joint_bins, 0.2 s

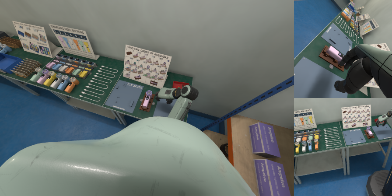R joints 14 7 118 42 -112 -78, 500 28 940, 19 -2 -98, 15 99 1, 50, tips 19 22 149, 31 91 150, 8 91 150, -13 48 79. Torso joints 686. Base. Head 19 60. Camera 93 21 1649, 47 16 -87, 32 -95 0

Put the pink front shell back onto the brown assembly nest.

135 127 128 129 128 123 110 128 128 128 128 128 128 128 128 128 128 128 128 128 128 128 128 128 128
